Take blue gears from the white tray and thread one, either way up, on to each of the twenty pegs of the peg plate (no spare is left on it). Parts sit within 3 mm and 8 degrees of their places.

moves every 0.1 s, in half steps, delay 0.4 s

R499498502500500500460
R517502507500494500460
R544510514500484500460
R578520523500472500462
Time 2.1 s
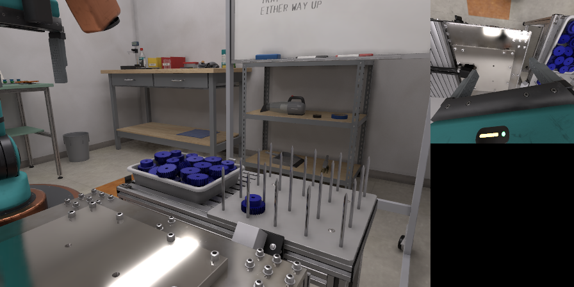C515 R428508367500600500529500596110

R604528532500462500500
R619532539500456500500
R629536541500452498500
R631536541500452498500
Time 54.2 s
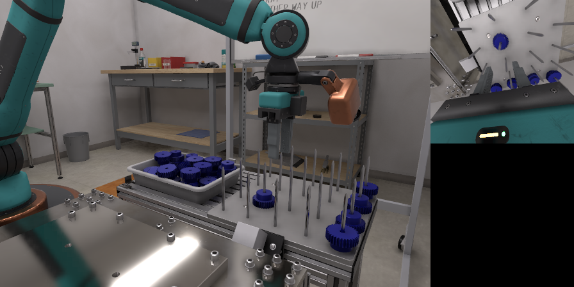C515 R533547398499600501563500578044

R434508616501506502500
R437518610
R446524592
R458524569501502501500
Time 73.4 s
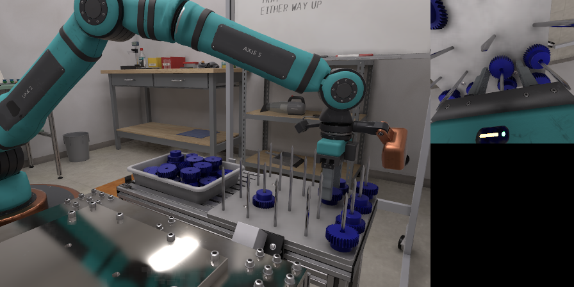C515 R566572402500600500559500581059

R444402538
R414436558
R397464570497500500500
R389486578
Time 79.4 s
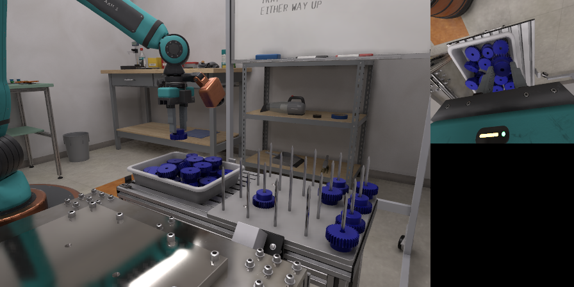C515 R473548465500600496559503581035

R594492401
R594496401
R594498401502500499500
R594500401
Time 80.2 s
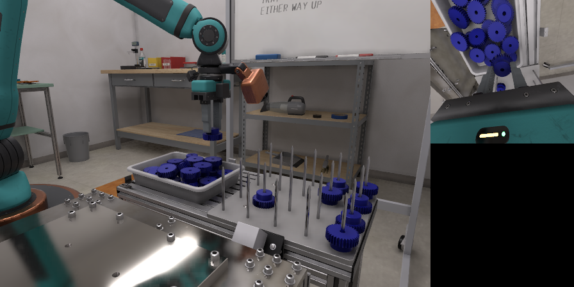C515 R501543437500600498559502581035

R593498401500500500500
R595498399
R595500399502500499500
R593500400
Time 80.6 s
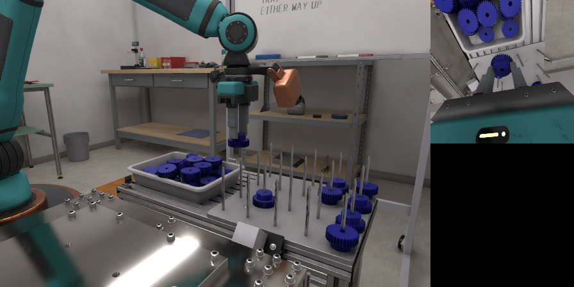C515 R517543420500600499559501581035

R593500403
R588500406
R577500422
R558498438
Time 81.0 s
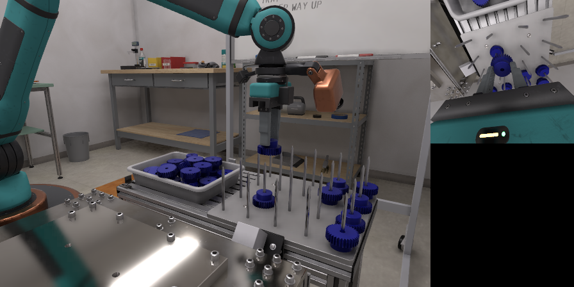C515 R533543404500600499559501581035

R535498462
hold
R504496495500500500500
hold
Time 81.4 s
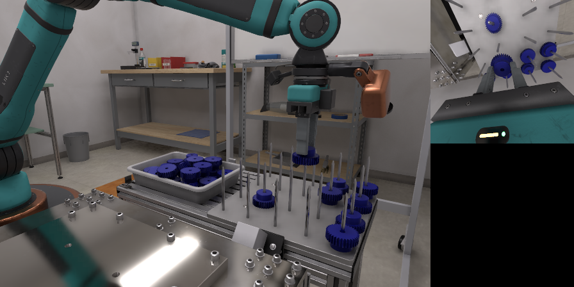C515 R548544388500600500559500581035

hold
R498498501
hold
hold
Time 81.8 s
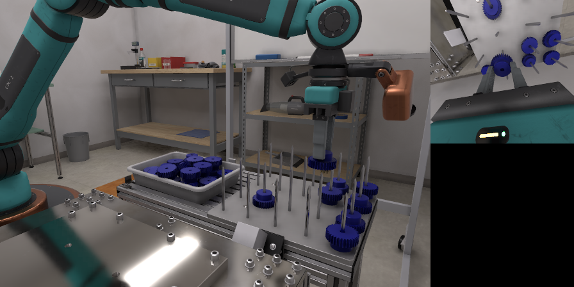C515 R552544384500600500559500581035

hold
hold
R500496503
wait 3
R500506503
R498518504
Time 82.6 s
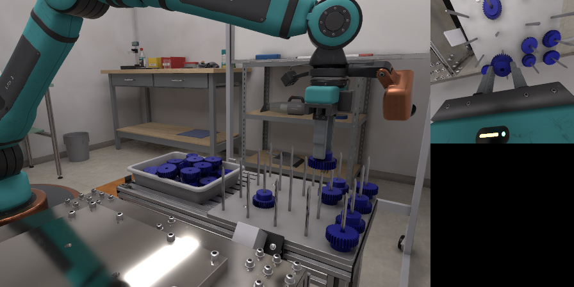C515 R552544384500600500559500581035

R498526504
R500530503
R498538501
R498552501
R498572501
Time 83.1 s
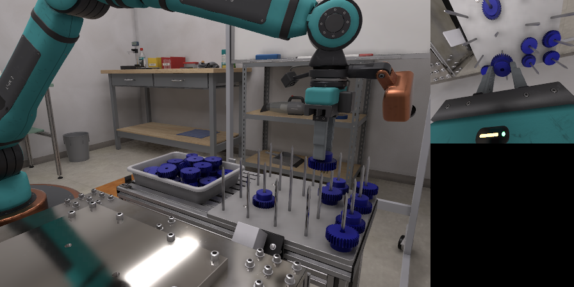C515 R552545384500600500559500581035

R500586503
R498590501
R500582503
R497564502
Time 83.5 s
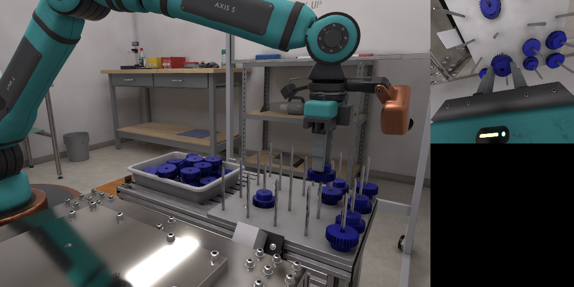C515 R552551384500600500559500581035

R497546502500500500515
R498524504502500499509
hold
R498500501
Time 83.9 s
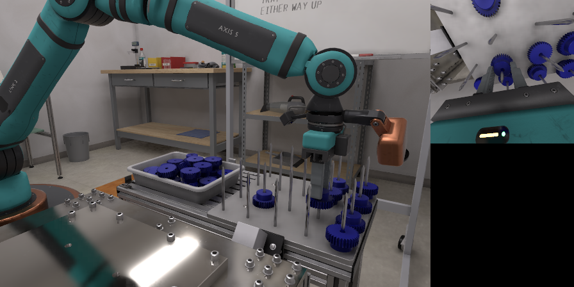C515 R553566384500600500559500581035

hold
hold
hold
R500468500
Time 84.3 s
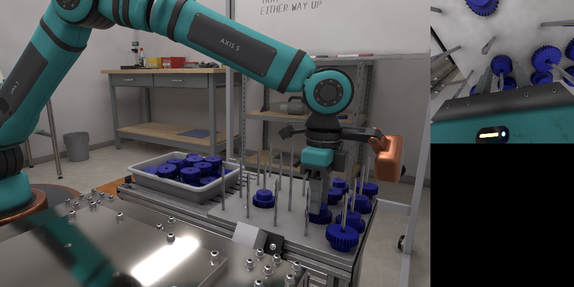C515 R552572384500600500559500581044

R500438500
R498400501
R494382505
R478388524500494500500
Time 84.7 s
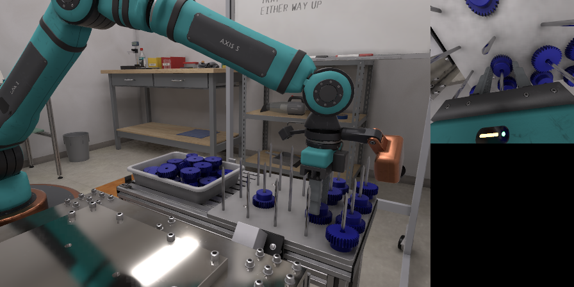C515 R552572384500600500559500581044

R460408547498486501515
R443438571498472501500
R429466585500462500500
R422486591500456500500
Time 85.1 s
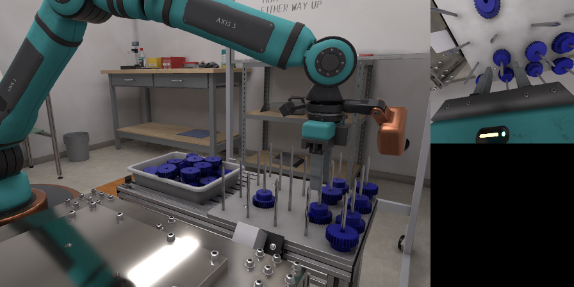C515 R552557384500600500559500581044

R420494591500454500500
R420496594500454500500
R420498593500454500500
R420498594501454502500
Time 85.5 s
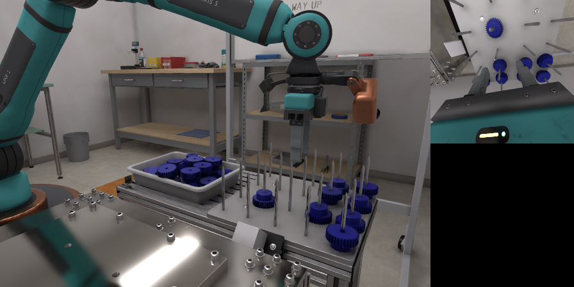C515 R543548396500600500545500589059

R421498593502452501500
R420498592502452500500
R421502592502452500500
R420506592500454500500
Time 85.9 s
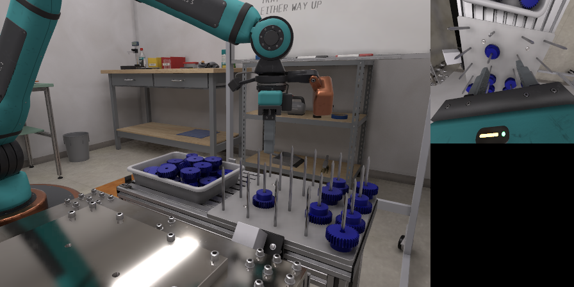C515 R530547411501600499520501598059

R422510591500454502500
R421514590500454500500
R423516588502456500500
R434516576502464500500
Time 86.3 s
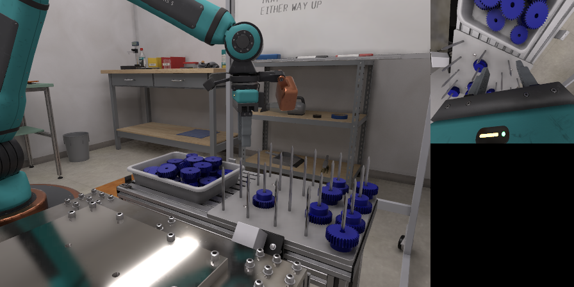C515 R517548426501600500492500600059

R447512561502476501500
R467508537
hold
R493500506
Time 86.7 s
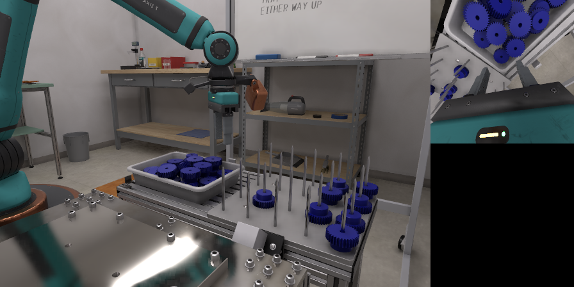C515 R505550441501600499467501594059

hold
hold
hold
hold
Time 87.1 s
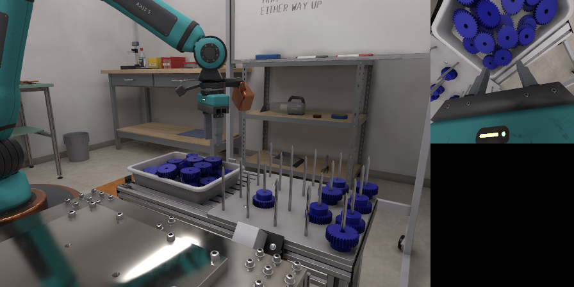C515 R499552447500600500460500591059

R498526499
R496552500
R496568500
R497564501
R498552499
R498540499
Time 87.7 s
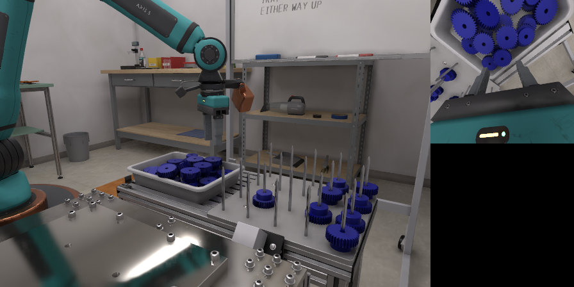C515 R499554447500600500460500592059

R498524499
hold
hold
R498498499500500500484
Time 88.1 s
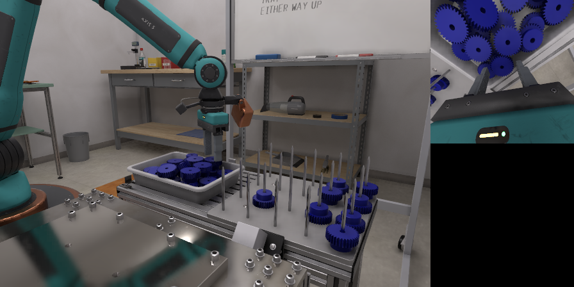C515 R499565447500600500460500592059

hold
hold
hold
R498494499
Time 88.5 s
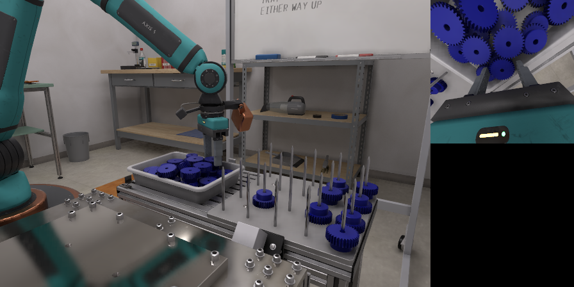C515 R499567447500600500460500592059

R498478499
R498456499500500500490
R501430498500506500500
R502414495500512500500
R506416485500518500500
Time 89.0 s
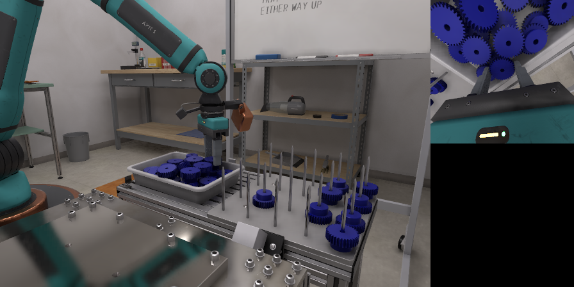C515 R499567447500600500460500592051

R509428478500518500500
R510452480500514500500
R505476487
hold
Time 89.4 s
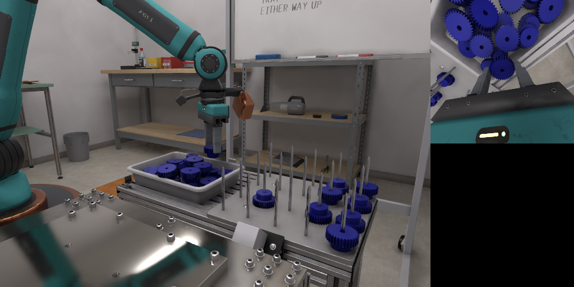C515 R499556447500600500463500593051

hold
R498496499
hold
R506488487500506500500
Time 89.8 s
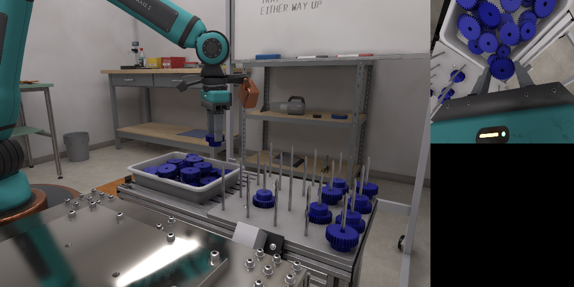C515 R501549444500600500470500596051

R518474464500516500500
R535466433500526500500
R549466404500536500500
R560474383500542500500
R567486374498546500500
R567494369498546500500
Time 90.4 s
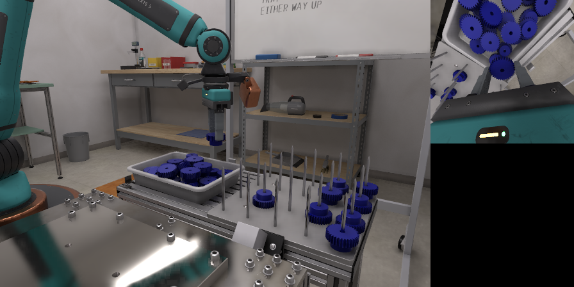C515 R502548442500600500473500596051

R567498369498546498500
R566498368498546498500
R568500369498546498500
R568500370498546500500
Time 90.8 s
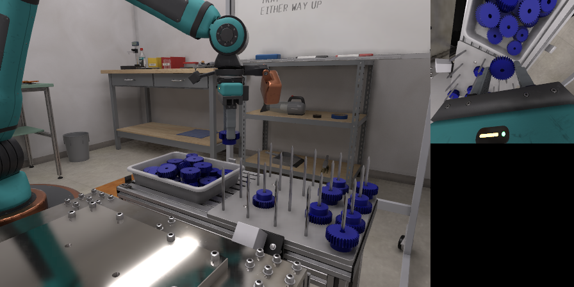C515 R511544425499600501495499600051

R569500369498548500500
R567500369499548498500
R569500371499546498500
R560500382499540498500
